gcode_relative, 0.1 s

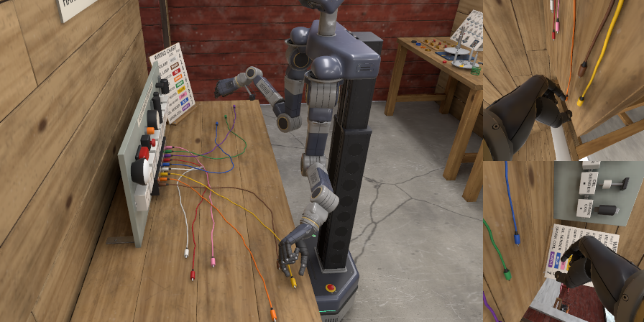R 422 -489 971, 33 -69 -64, 90 43 0, 13, tips 15 27 124, 15 67 125, 6 43 74, -10 40 66, -21 40 59. L 223 630 869, -2 76 -65, -100 -2 0, 13, tips 15 -27 124, 15 -67 125, 7 -44 74, -10 -40 66, -21 -39 60. Base. Camera 424 1415 1733, -5 -85 -52, -100 6 0

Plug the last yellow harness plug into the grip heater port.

T1 G91 G1 X0.0 Y0.0 Z0.0 A0.0 B0.0 C0.0 S12.8
T2 G91 G1 X0.0 Y0.0 Z-0.4 A0.2 B0.1 C0.2 S13.7
